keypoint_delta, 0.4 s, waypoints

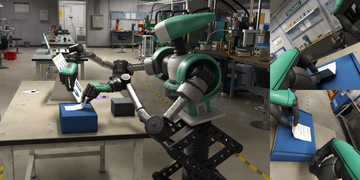R -318 352 1668, 0 100 0, -23 0 -97, 0, tips 15 41 124, 24 50 125, 7 50 125, -10 41 60, -21 40 55. L -230 383 1544, -60 78 -17, 68 61 41, 0, tips 16 -42 123, 18 -52 125, 6 -45 63, -10 -43 56, -22 -42 51. Base. Camera 494, 1 20 98, 100 -3 0

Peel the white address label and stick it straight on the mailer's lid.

R503503469501499505502499496t500504499i499498499m500498499r500500500l501500500 L500500500t502489496i502514494m500500500r500500500l500500500 B500500500
